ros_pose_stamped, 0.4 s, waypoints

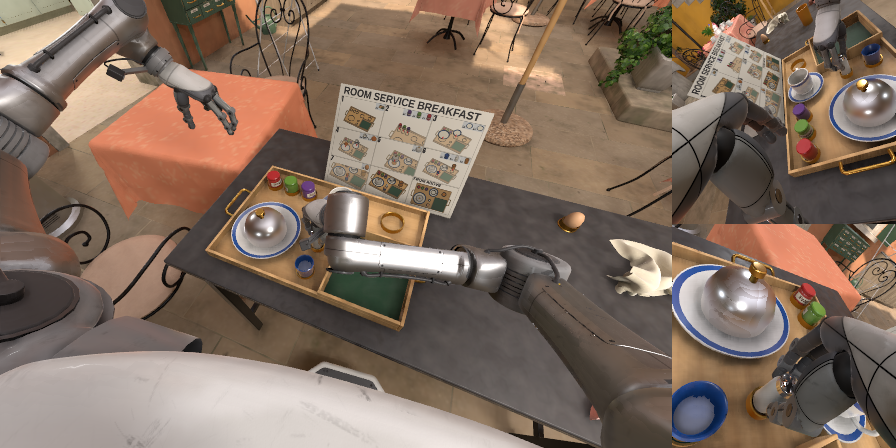R 472 160 885, 0 0 -100, 72 69 0, 22, tips 15 31 134, 26 71 135, 6 69 136, -11 46 60. L 629 492 1052, 0 0 -100, -16 99 0, 95, tips 10 5 134, 26 -106 136, 6 -107 135, -11 -44 71. Base. Head 14 54. Camera 126 21 1458, 56 14 -82, 25 -97 0
right_pose: {position: {x: 0.4719, y: 0.1598, z: 0.8854}, orientation: {x: -0.391, y: -0.920, z: 0.000, w: 0.002}}
right_gripper: {position: 0.0222}
right_thumb: {thumb_x: 0.0154, thumb_y: 0.0314, thumb_z: 0.1340}
right_index: {index_x: 0.0256, index_y: 0.0709, index_z: 0.1351}
right_middle: {middle_x: 0.0065, middle_y: 0.0687, middle_z: 0.1357}
right_ring: {ring_x: -0.0108, ring_y: 0.0463, ring_z: 0.0600}
left_pose: {position: {x: 0.6286, y: 0.4917, z: 1.0517}, orientation: {x: 0.080, y: -0.997, z: 0.002, w: 0.001}}
left_gripper: {position: 0.0951}
left_thumb: {thumb_x: 0.0095, thumb_y: 0.0048, thumb_z: 0.1340}
left_index: {index_x: 0.0256, index_y: -0.1065, index_z: 0.1355}
left_middle: {middle_x: 0.0064, middle_y: -0.1067, middle_z: 0.1354}
left_ring: {ring_x: -0.0106, ring_y: -0.0438, ring_z: 0.0709}
base: {forward: 0.0000, left: 0.0000, turn_left: 0.000}
head: {pan: 0.251, tilt: 0.949}

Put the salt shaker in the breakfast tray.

right_pose: {position: {x: 0.4719, y: 0.1598, z: 0.8734}, orientation: {x: -0.391, y: -0.920, z: 0.000, w: 0.002}}
right_gripper: {position: 0.0083}
right_thumb: {thumb_x: 0.0143, thumb_y: 0.0470, thumb_z: 0.1292}
right_index: {index_x: 0.0244, index_y: 0.0633, index_z: 0.1329}
right_middle: {middle_x: 0.0066, middle_y: 0.0611, middle_z: 0.1323}
right_ring: {ring_x: -0.0107, ring_y: 0.0447, ring_z: 0.0615}
left_pose: {position: {x: 0.6284, y: 0.4915, z: 1.0517}, orientation: {x: 0.080, y: -0.997, z: 0.001, w: 0.001}}
left_gripper: {position: 0.0960}
left_thumb: {thumb_x: 0.0092, thumb_y: 0.0047, thumb_z: 0.1340}
left_index: {index_x: 0.0253, index_y: -0.1073, index_z: 0.1355}
left_middle: {middle_x: 0.0064, middle_y: -0.1065, middle_z: 0.1354}
left_ring: {ring_x: -0.0106, ring_y: -0.0438, ring_z: 0.0710}
base: {forward: -0.0001, left: 0.0002, turn_left: 0.000}
